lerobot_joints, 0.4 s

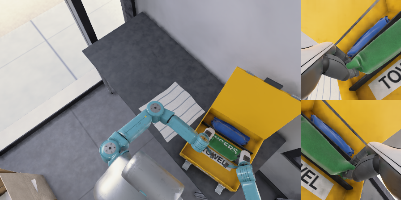R joints 77 60 -75 114 51 -65 50, 536 -251 107, 0 0 -100, 99 15 0, 0, tips 16 35 126, 21 49 125, 6 49 126. L joints 88 5 -89 95 42 -93 93, 512 -46 106, 0 0 -100, -100 -8 0, 0, tips 17 -38 125, 21 -53 126, 6 -46 125. Torso joints 264. Base. Camera 125 -30 1339, 25 30 -92, 69 -72 -4
{"right_j1.pos": 77.4, "right_j2.pos": 59.7, "right_j3.pos": -74.7, "right_j4.pos": 114.0, "right_j5.pos": 51.0, "right_j6.pos": -65.2, "right_j7.pos": 50.3, "right_grip.pos": 0, "right_thumb_x.pos": 16.0, "right_thumb_y.pos": 35.1, "right_thumb_z.pos": 125.6, "right_index_x.pos": 21.3, "right_index_y.pos": 49.2, "right_index_z.pos": 125.3, "right_middle_x.pos": 6.0, "right_middle_y.pos": 48.6, "right_middle_z.pos": 126.0, "left_j1.pos": 87.9, "left_j2.pos": 5.3, "left_j3.pos": -89.0, "left_j4.pos": 94.7, "left_j5.pos": 41.7, "left_j6.pos": -92.9, "left_j7.pos": 92.8, "left_grip.pos": 0, "left_thumb_x.pos": 17.2, "left_thumb_y.pos": -38.2, "left_thumb_z.pos": 125.1, "left_index_x.pos": 21.0, "left_index_y.pos": -52.8, "left_index_z.pos": 126.2, "left_middle_x.pos": 6.3, "left_middle_y.pos": -46.2, "left_middle_z.pos": 125.3, "t1.pos": 264.0, "forward.pos": 0.0, "left.pos": 0.0, "turn_left.pos": 0.0}

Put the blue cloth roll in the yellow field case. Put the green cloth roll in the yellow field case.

{"right_j1.pos": 76.8, "right_j2.pos": 58.3, "right_j3.pos": -74.9, "right_j4.pos": 111.6, "right_j5.pos": 50.4, "right_j6.pos": -64.1, "right_j7.pos": 49.6, "right_grip.pos": 0, "right_thumb_x.pos": 18.5, "right_thumb_y.pos": 70.3, "right_thumb_z.pos": 109.6, "right_index_x.pos": 18.3, "right_index_y.pos": 27.1, "right_index_z.pos": 114.2, "right_middle_x.pos": 4.9, "right_middle_y.pos": 37.4, "right_middle_z.pos": 119.7, "left_j1.pos": 87.4, "left_j2.pos": 5.4, "left_j3.pos": -89.2, "left_j4.pos": 93.0, "left_j5.pos": 41.1, "left_j6.pos": -91.3, "left_j7.pos": 91.8, "left_grip.pos": 0, "left_thumb_x.pos": 19.4, "left_thumb_y.pos": -70.5, "left_thumb_z.pos": 109.8, "left_index_x.pos": 19.1, "left_index_y.pos": -31.1, "left_index_z.pos": 115.4, "left_middle_x.pos": 5.6, "left_middle_y.pos": -36.1, "left_middle_z.pos": 119.4, "t1.pos": 264.1, "forward.pos": 0.0, "left.pos": 0.0, "turn_left.pos": 0.0}
